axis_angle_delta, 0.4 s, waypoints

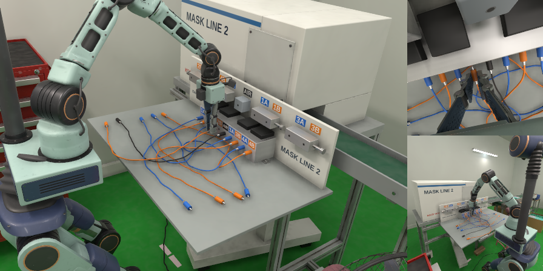R 561 41 52, 9 0 -100, 2 -100 0, 12. Base. Camera -151 -991 696, 48 73 -48, 85 -53 5

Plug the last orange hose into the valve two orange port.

position: 2.4 -0.1 0.2; rotation: 0.09 -1.00 0.01 1.4; gripper: 0.0
base: 0.0 0.0 0.0
